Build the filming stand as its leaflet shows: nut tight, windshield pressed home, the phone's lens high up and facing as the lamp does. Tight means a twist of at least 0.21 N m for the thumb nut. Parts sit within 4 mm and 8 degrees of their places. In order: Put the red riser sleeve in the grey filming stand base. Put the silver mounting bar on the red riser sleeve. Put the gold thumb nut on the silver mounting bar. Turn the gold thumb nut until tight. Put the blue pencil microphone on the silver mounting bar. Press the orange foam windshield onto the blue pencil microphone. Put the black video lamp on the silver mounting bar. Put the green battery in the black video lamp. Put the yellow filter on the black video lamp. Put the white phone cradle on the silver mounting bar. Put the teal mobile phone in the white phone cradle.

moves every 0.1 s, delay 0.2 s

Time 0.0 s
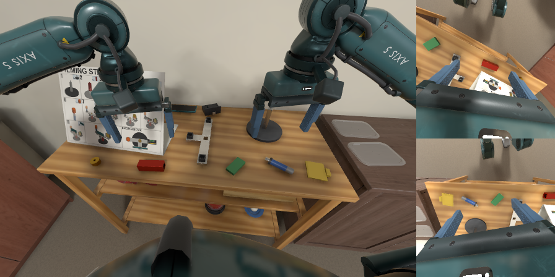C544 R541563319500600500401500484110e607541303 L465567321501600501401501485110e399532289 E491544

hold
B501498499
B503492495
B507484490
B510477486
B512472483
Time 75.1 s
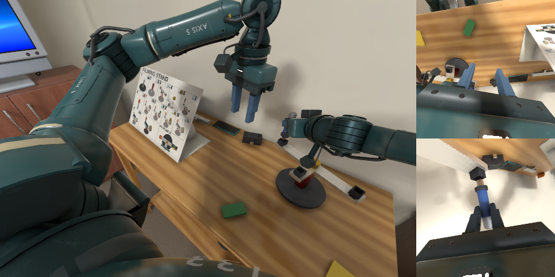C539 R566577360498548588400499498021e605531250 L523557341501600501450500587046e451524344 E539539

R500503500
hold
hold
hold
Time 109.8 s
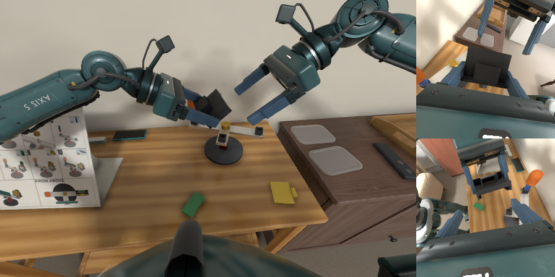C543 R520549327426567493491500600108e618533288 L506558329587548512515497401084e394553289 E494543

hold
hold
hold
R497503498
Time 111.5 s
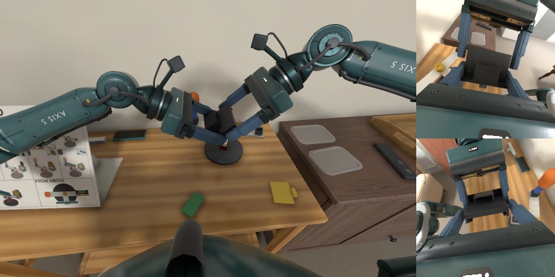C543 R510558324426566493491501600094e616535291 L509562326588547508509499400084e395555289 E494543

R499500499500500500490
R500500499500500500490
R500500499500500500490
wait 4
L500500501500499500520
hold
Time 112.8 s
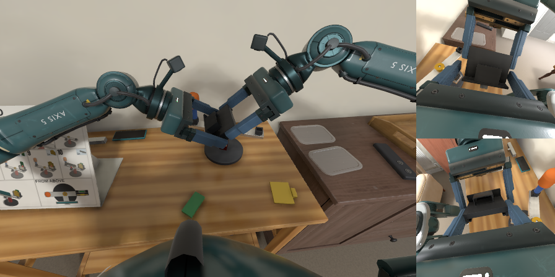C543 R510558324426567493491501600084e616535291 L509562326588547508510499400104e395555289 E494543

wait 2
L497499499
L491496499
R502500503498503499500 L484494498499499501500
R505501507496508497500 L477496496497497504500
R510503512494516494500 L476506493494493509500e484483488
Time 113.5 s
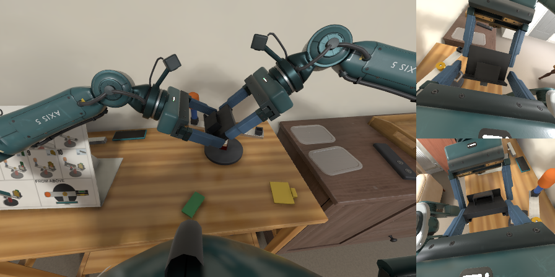C543 R510558324426567493493502600084e616534291 L505560325588547509510499401104e393554287 E494543

R515505517491523491500 L481523489491487515500
R519506521489529490500 L487537486487483520460
R520506522488530489500 L491544485485480523460
R520507521488530489500 L492546485485479525460
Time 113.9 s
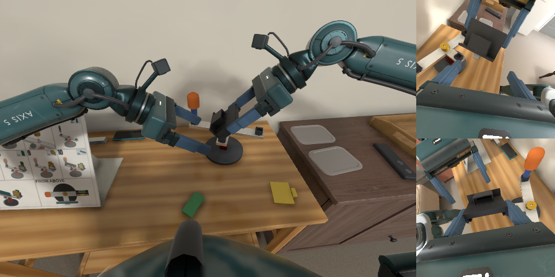C543 R516561331434575506524513596084e616531290 L497569321575565515528490404103e388547284 E494543

R520507521488531489500 L491546484486479525500
R521507520487531489500e491484505 L490546483485479525500
R521506520487530489500e489484507 L490545482485478525500
R521506519488530489500e487484508 L491543482486479524500
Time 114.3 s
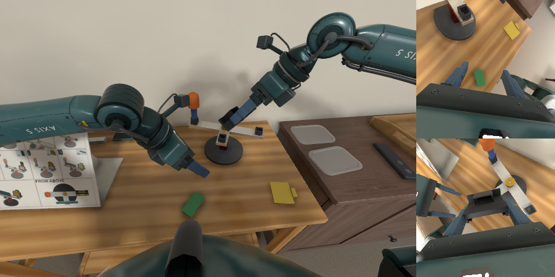C543 R525564340453587517566522572084e614525291 L493588315542590516559487421067e397542292 E494543

R521507519488530489500 L491541481486480523500
R521506518488530489500 L492534484488483519500
R521506518488531488500 L495524488491488514500
R521506517488530488500 L497513493495493508500
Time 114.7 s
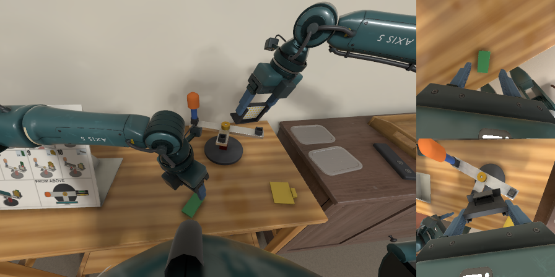C543 R534566348475596515593518533084e608519295 L490605307507600504582496443063e411543300 E494543

R520506516488530489500 L499505497
R518508514490526490500
R514512511492520492500
R509515506495513495500
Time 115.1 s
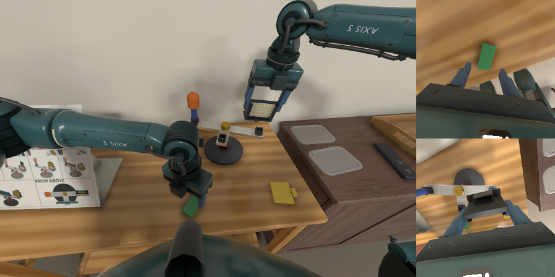C543 R542569355496600505599504489084e599516301 L489609306500600500586500449063e415544302 E494543

R504514503498506498500
R501509501
R500503500500500500500
hold
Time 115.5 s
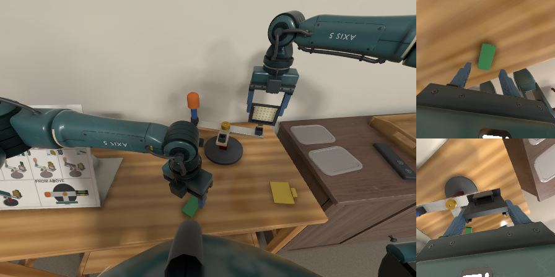C543 R544575357501600500597499477084e597518303 L489609306500600500586500449063e415544302 E494543

hold
hold
R499502498499500500500
R499504497
R499507497499501501500
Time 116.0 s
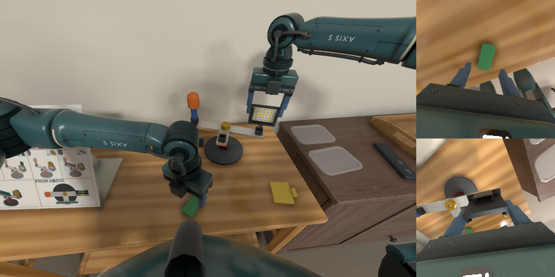C543 R545575356501600500597499477084e597518303 L489609306500600500586500449063e415544302 E494543

R500509498
R500508499
R500506500
hold
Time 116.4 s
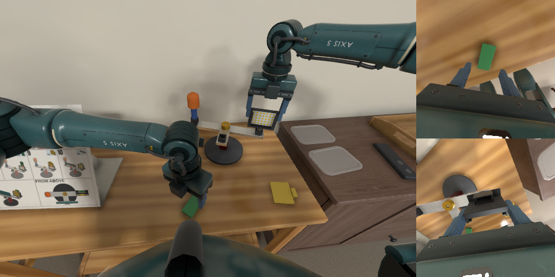C543 R544578355500600499597499476084e597520303 L489609306500600500586500449063e415544302 E494543

R500501500
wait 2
R500502500
R500504500
R500505500
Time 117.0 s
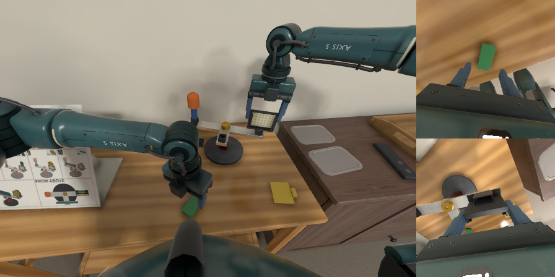C543 R544579355500600499597499476084e597520303 L489609306500600500586500449063e415544302 E494543

R500505500
hold
hold
R500502500499500500514 L500505500
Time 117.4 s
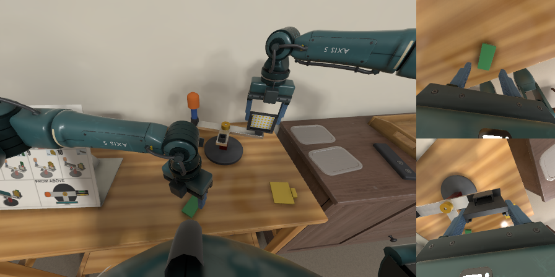C543 R544581355500600499597499476084e597521304 L489609306500600500586500449063e415544302 E494543

L500511501
L500519501500501501500
L500524501500501501489
R500498500 L500524500e502511500
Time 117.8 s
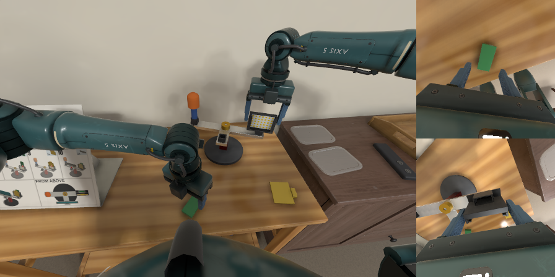C543 R544581355501600498597499476093e597521304 L489611306500600500586500449063e415545302 E494543

R500495500 L500520500e502508500
R500484500 L500514500e501505500
R500475501 L501508500
R500474501 L500503500
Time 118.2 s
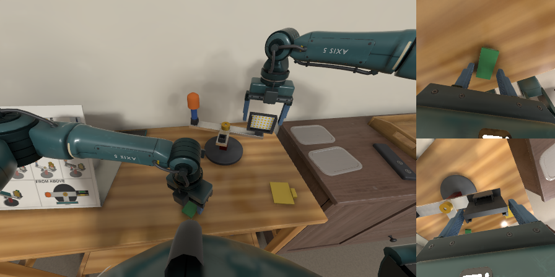C543 R544580355500600498597499476098e597520304 L489622306499600500585500448052e416550302 E494543

R500480500e497489497 L500501500
R500489500
hold
R500500500
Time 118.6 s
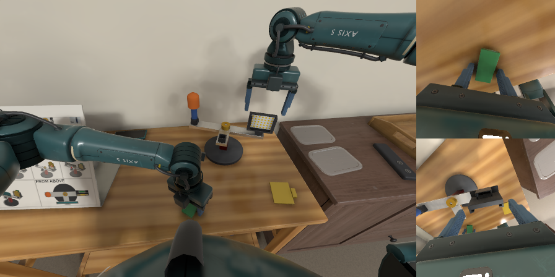C543 R544571356500600498597499476098e596516303 L489623306499600500585500448052e417551302 E494543

L500500500500500500460
L500500500500500500460
L500500500500500500460
L500500500500500500460
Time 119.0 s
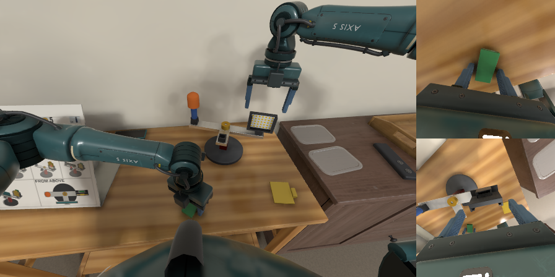C543 R544570356500600498597499476098e596516303 L489623306499600500585500448045e417551302 E494543

hold
hold
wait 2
R498494495497502501500 L500496500
R495485488493506504462 L500489500501500499500
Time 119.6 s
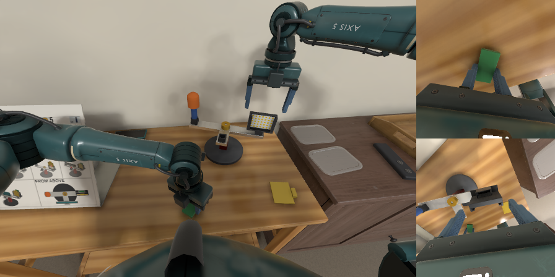C543 R544570356500600498597499476098e596516303 L489623306499600500585500448035e417550302 E494543

R489471479486511507500 L502475502502500499500
R485461470480516509500 L507463504504500497500
R483455466477518511500 L518454511511501493500
R484456467478517511500 L529450517518501488500
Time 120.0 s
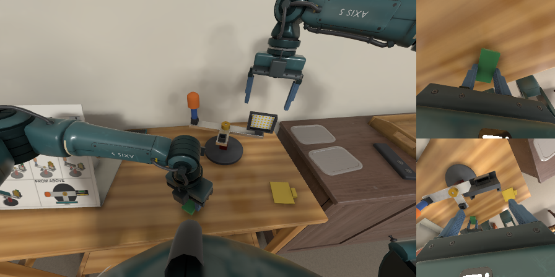C543 R540559347490598480592502462098e595513302 L491613307502600503585500448035e416546302 E494543

R488465475482513508500 L539447522524501484500
R492477484488508505500 L543446525527501482500e511476502
R495489493494504503500e500497499 L545445525528502482500
L545444525529502481500
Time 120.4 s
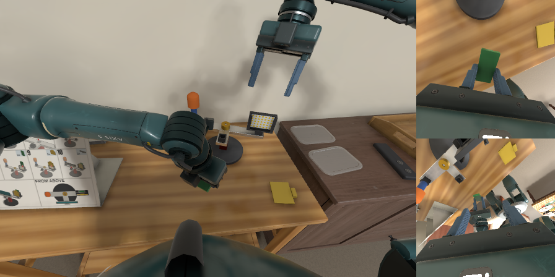C543 R535544337473588460583500445065e596512301 L505591315522591534584500446035e419535303 E494543

R500500500 L543444524528502481500
L540448521526502483500
L530460516520501487500
L520474510513501491500
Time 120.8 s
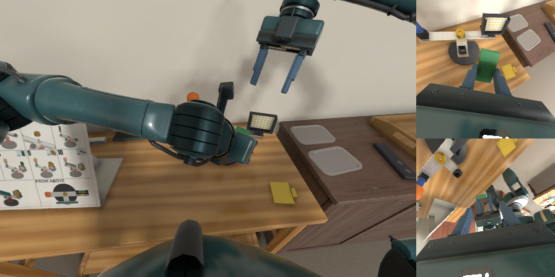C543 R535544336472587459582500443060e596511301 L523568325544563564583500444035e426530304 E494543

L509487506507500495500
hold
hold
hold
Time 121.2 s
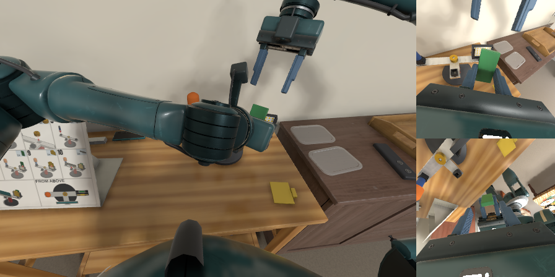C543 R535544336472587459582500443060e596511301 L529561328549550571583500443035e429530305 E494543

hold
hold
L499501500
hold
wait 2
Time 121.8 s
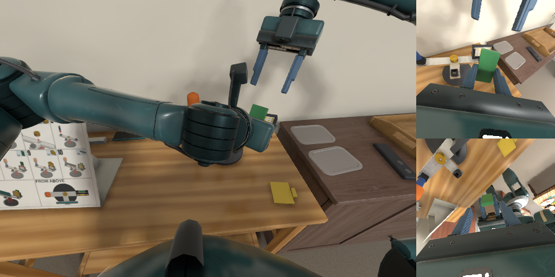C543 R535544336472587459583500443060e596511301 L528561328549550571583500444035e428531305 E494543

R498503496
R496507493
R494514489
R493519486499500499500
R493520487
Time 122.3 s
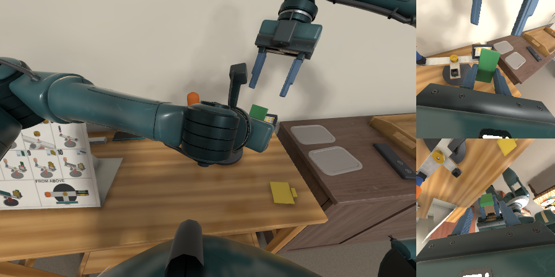C543 R533546334472587459583500444060e597512301 L528561328549550571583500444035e428531305 E494543

R494518490500500500490
R496513494
R498507497
R499503499
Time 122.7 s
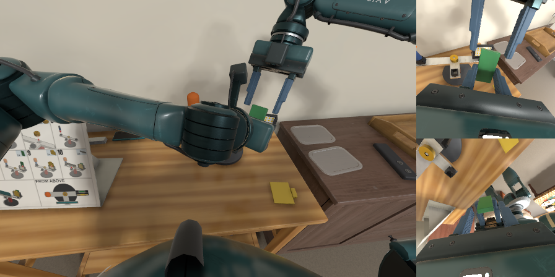C543 R531554329472587459583499444051e599514300 L528561328549550571583500444035e428531305 E494543

hold
hold
R500500500500500500460
R500500500500500500460
R500500500500500500460
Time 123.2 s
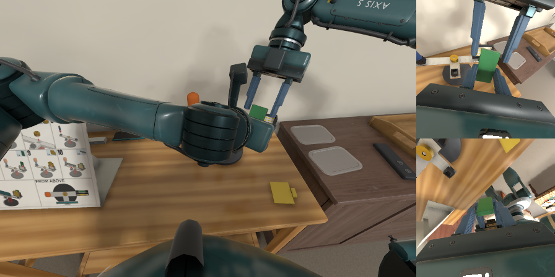C543 R530555329472587459583499444050e600515300 L528561328549550571583500444035e428531305 E494543

R500499500500500500460
hold
hold
hold
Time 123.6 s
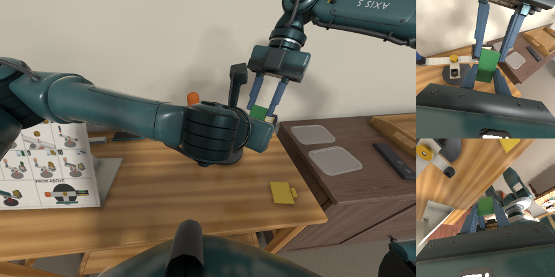C543 R530555329472587459583500444035e600515300 L529561328549550571582500443035e428531305 E494543

R500500500
hold
hold
L500500500500500500521
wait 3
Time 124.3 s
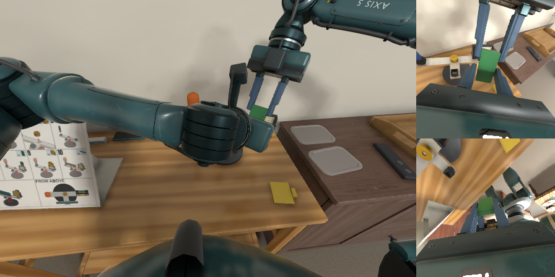C543 R530555329472587459583499444035e600515300 L528561328549550571582500443045e428531305 E494543

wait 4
L499499499
L497497496
R501499503502498499500 L493493490
R504498508507495496500 L489489484
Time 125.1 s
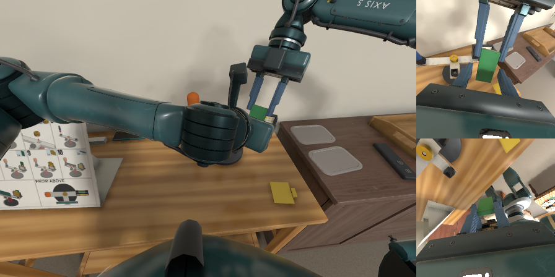C543 R530555329472587459583499444035e600515300 L528560327549550571582500443056e428530305 E494543

R510496518514490494500 L488487483
R516495532520486492500 L490490486
R522495545522484490500 L494494492e496491497
R526496555522485490500 Le498493498
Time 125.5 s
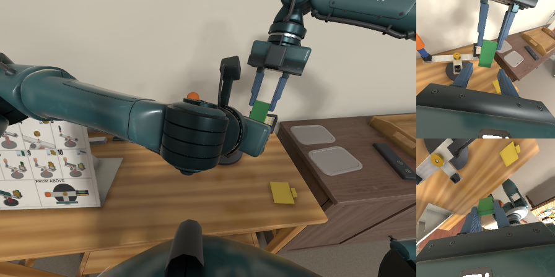C543 R533554334482593469588502452035e598513300 L524556321549550571582500443056e426528304 E494543

R525501553519487492500
R521508543514490494500
R514513528509494496500
R506513513
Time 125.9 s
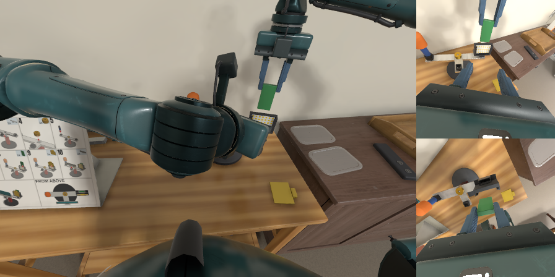C543 R544554357498600496596501473035e593511302 L523555320549550571582500443056e424526303 E494543

R502509504
hold
hold
hold
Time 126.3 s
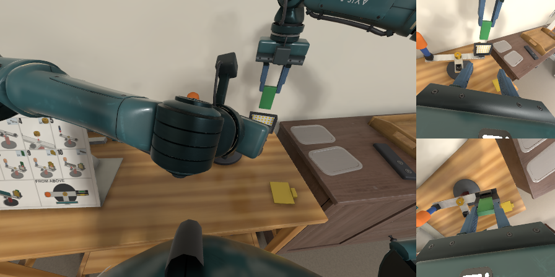C543 R546558361500600500597500475035e593513303 L523555320549550571582500443056e424526303 E494543

hold
hold
hold
L501499499
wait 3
R499501499501499499500
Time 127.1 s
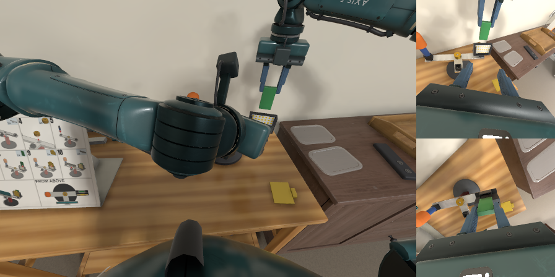C543 R546558361500600500597500475035e593513303 L523555319549550571582500443056e425525303 E494543

R499504499e501497498
R499508499501499500500
R500512499
R500516500
R500518500
